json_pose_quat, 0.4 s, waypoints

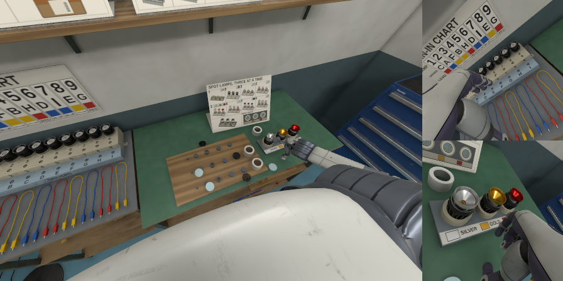R 332 -541 81, 3 0 -100, 64 -77 2, 31, tips 15 15 110, 16 77 110, 6 44 73, -10 40 65, -21 39 59. L 412 469 401, 0 0 -100, -100 0 0, 96, tips 15 12 123, 21 -106 124, 4 -106 125, -13 -107 122, -28 -104 102. Base. Head -22 55. Camera 117 -27 746, 53 -21 -82, -37 -93 0
{"right": {"position": [0.332, -0.541, 0.081], "rotation": [0.006, 0.941, 0.339, 0.016], "gripper": 0.031, "thumb": [0.015, 0.015, 0.110], "index": [0.016, 0.077, 0.110], "middle": [0.006, 0.044, 0.073], "ring": [-0.010, 0.040, 0.065], "little": [-0.021, 0.039, 0.059]}, "left": {"position": [0.412, 0.469, 0.401], "rotation": [0.000, 0.707, -0.707, 0.000], "gripper": 0.096, "thumb": [0.015, 0.012, 0.123], "index": [0.021, -0.106, 0.124], "middle": [0.004, -0.106, 0.125], "ring": [-0.013, -0.107, 0.122], "little": [-0.028, -0.104, 0.102]}, "base": [0.000, 0.000, 0.000], "head": [-0.383, 0.960]}

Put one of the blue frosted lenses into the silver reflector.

{"right": {"position": [0.299, -0.486, 0.040], "rotation": [-0.007, 0.941, 0.339, 0.021], "gripper": 0.023, "thumb": [0.015, 0.020, 0.109], "index": [0.016, 0.073, 0.109], "middle": [0.006, 0.044, 0.071], "ring": [-0.010, 0.040, 0.062], "little": [-0.021, 0.040, 0.056]}, "left": {"position": [0.412, 0.470, 0.400]}, "base": [0.000, 0.000, 0.001], "head": [-0.369, 0.957]}
